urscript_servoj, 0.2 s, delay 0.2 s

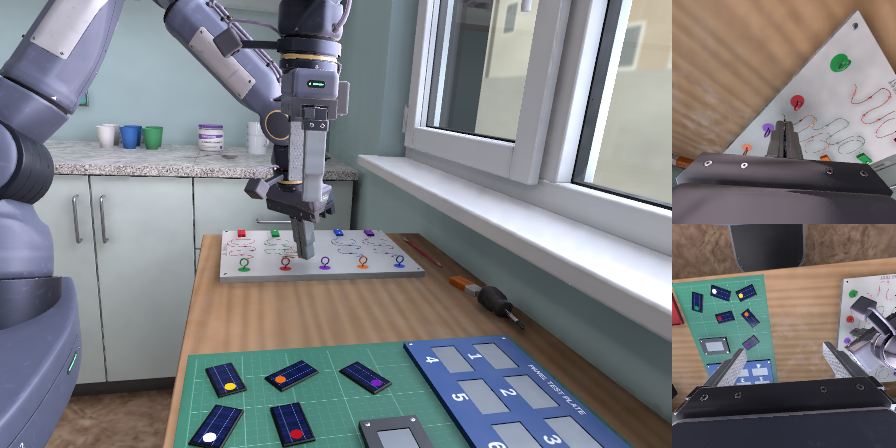R joints -51 41 -17 73 -5 79 39, 441 68 187, 0 0 -100, 0 100 0, 110. L joints -2 28 -3 107 -41 41 65, 481 263 30, 18 13 -97, -60 80 0, 1. Torso joints 436. Camera 358 -450 282, 23 94 -27, 97 -22 6
servoj([-0.8918, 0.7228, -0.2888, 1.2824, -0.0892, 1.3748, 0.6792]) # right
rq_move(0) # right
servoj([-0.0281, 0.4832, -0.0491, 1.8664, -0.7228, 0.7190, 1.1334]) # left
rq_move(252) # left
set_torso([0.436])

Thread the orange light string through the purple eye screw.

servoj([-0.0619, 0.4707, -0.0606, 1.7816, -0.6665, 0.8329, 1.2119]) # left
rq_move(254) # left
